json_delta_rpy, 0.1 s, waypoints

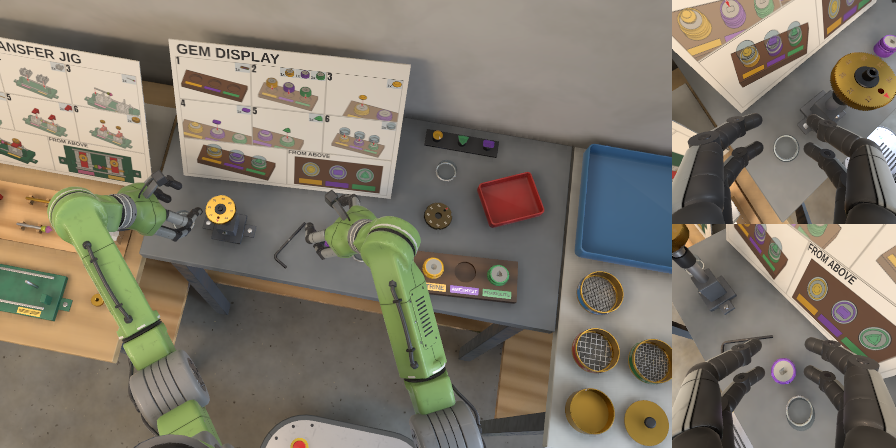R 557 128 71, 33 46 -82, 81 -59 0, 47, tips 18 -32 147, 18 31 146, -18 31 146, -18 -31 146. L 537 410 71, 43 -36 -82, -64 -77 0, 49, tips 18 32 147, 18 -32 147, -18 -32 147, -18 32 147. Base. Camera 176 41 1301, 30 6 -95, 20 -98 0

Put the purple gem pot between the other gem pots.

{"right": {"position": {"x": 0.7, "y": 1.9, "z": -11.8}, "rotation": {"roll": 0.4, "pitch": -0.2, "yaw": 0.2}, "grip": 0.37, "thumb": {"thumb_x": 0.0, "thumb_y": 0.6, "thumb_z": 0.1}, "index": {"index_x": 0.0, "index_y": -0.3, "index_z": -0.1}, "middle": {"middle_x": 0.0, "middle_y": 0.3, "middle_z": 0.1}, "ring": {"ring_x": 0.0, "ring_y": 0.2, "ring_z": 0.0}}, "left": {"position": {"x": -0.1, "y": -0.5, "z": 0.3}, "thumb": {"thumb_x": 0.0, "thumb_y": -0.1, "thumb_z": 0.0}, "index": {"index_x": 0.0, "index_y": -0.5, "index_z": 0.3}, "middle": {"middle_x": 0.0, "middle_y": -0.4, "middle_z": 0.3}, "ring": {"ring_x": 0.0, "ring_y": 0.4, "ring_z": 0.3}}, "base": {"forward": -0.1, "left": -0.1, "turn_left": 0.0}}
